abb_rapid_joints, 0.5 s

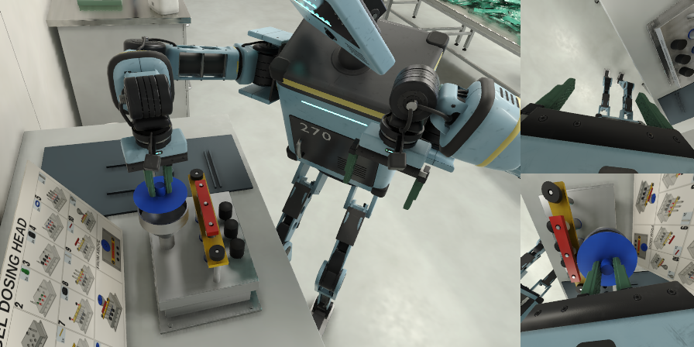R joints 128 36 -82 86 98 -103 -3, 554 -204 1060, 0 1 -100, 82 -57 0, 22. L joints 144 45 -82 121 121 -102 81, 361 176 1123, -1 0 -100, 0 -100 0, 110. Torso joints 401. Base. Camera 964 227 1612, -67 -34 -65, -51 85 8
T_ROB_R: MoveAbsJ [127.8,35.8,-82.5,86.2,98.2,-103.3,-3.2], vmax, fine, tool0;
T_ROB_R: g_MoveTo 22.2;
T_ROB_L: MoveAbsJ [144.1,44.7,-82.1,121.4,121.4,-102.1,81.5], vmax, fine, tool0;
T_ROB_L: g_MoveTo 110.0;
Set_torso [400.6];
Set_base [0.0,0.0,0.0];

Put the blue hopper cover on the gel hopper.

T_ROB_R: MoveAbsJ [126.2,35.4,-82.8,86.5,97.0,-101.9,-2.9], vmax, fine, tool0;
T_ROB_R: g_MoveTo 12.3;
T_ROB_L: MoveAbsJ [144.0,44.8,-82.1,121.4,121.3,-102.1,81.4], vmax, fine, tool0;
Set_base [-0.1,0.0,0.0];
